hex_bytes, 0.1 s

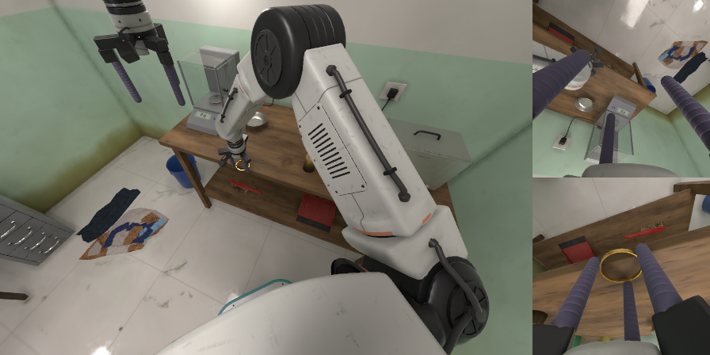R -108 619 547, 6 99 13, -99 8 -13, 62. L -261 232 453, 0 100 0, -92 0 -39, 116. Camera 633, 0 79 61, 100 0 0

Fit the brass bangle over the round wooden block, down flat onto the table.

81272D75C7F580F80183A8007FE800800800800000
